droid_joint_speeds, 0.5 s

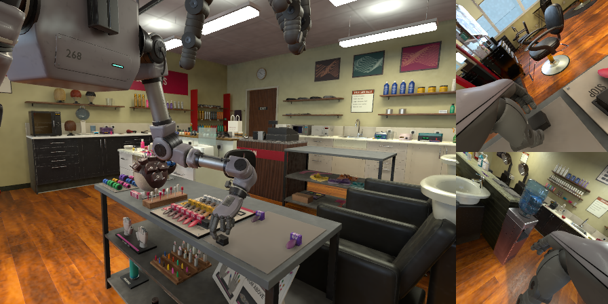R joints 39 21 114 -151 109 -166, 541 -209 504, 6 12 -99, 100 3 7, 96, tips 15 -12 123, 26 105 124, 5 106 125, -16 106 122, -40 102 103. L joints -4 16 88 50 -97 -110, 295 285 41, 0 0 -100, 34 94 0, 40, tips 15 -19 124, 23 -74 125, 5 -74 125, -11 -40 66, -27 -38 59. Torso joints 603. Base. Camera 639 -451 431, -40 91 -13, 91 41 1

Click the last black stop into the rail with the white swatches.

[0.00, 0.00, 0.00, 0.00, 0.00, 0.00, 0.00, 0.000, 0.000, 0.000, 0.000, 0.000, 0.000, 0.000, 0.000, 0.000, 0.000, 0.000, 0.000, 0.000, 0.000, 0.000, 0.03, -0.03, -0.10, -0.04, 0.04, -0.07, 0.72, 0.000, -0.006, 0.000, -0.001, 0.011, 0.000, 0.000, 0.011, 0.000, 0.000, 0.000, 0.000, 0.000, 0.000, 0.000, 0.000, 0.000, 0.000, 0.000]
